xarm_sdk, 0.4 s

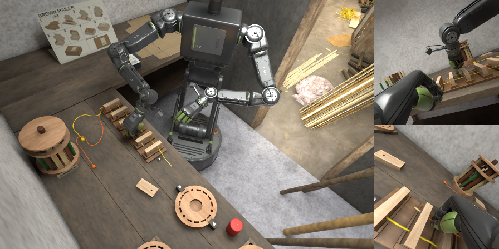R 565 -244 39, 2 3 -100, 81 -58 0, 0, tips 14 39 126, 16 53 126, 6 44 74, -10 40 66, -22 40 59. L 448 -65 77, 41 -49 -77, -76 28 -58, 0, tips 16 -41 124, 24 -50 125, 6 -50 125, -10 -41 60, -22 -40 55. Base. Camera 1202 59 1001, -63 -6 -77, -20 97 9
right.set_servo_cartesian([565.4, -243.6, 39.5, -179.8, -2.0, 54.5])
right.set_gripper_position(0)
right.move_thumb(14.4, 38.8, 125.8)
right.move_index(16.4, 52.7, 126.0)
right.move_middle(6.0, 43.9, 74.2)
right.move_ring(-9.7, 40.1, 65.6)
right.move_little(-21.7, 39.6, 59.2)
left.set_servo_cartesian([448.1, -65.1, 77.5, -142.9, -14.9, -121.5])
left.set_gripper_position(0)
left.move_thumb(15.6, -41.5, 123.6)
left.move_index(23.6, -50.3, 125.4)
left.move_middle(5.9, -49.6, 124.6)
left.move_ring(-9.6, -41.2, 60.2)
left.move_little(-21.6, -40.1, 54.5)
base.move(0.0, 0.0, 0.0)

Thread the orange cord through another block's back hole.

right.set_servo_cartesian([575.5, -230.5, 40.1, -179.9, -4.2, 54.5])
right.move_thumb(15.5, 43.6, 123.8)
right.move_index(16.7, 48.3, 124.9)
right.move_middle(6.0, 43.7, 73.3)
right.move_ring(-9.8, 40.1, 65.0)
right.move_little(-20.7, 39.6, 58.2)
left.set_servo_cartesian([447.9, -65.2, 77.5, -142.9, -14.9, -121.5])
left.move_thumb(15.9, -43.5, 122.5)
left.move_index(23.3, -48.6, 124.8)
left.move_middle(5.8, -48.5, 124.0)
left.move_little(-21.3, -40.1, 54.6)
base.move(-0.1, 0.0, 0.0)
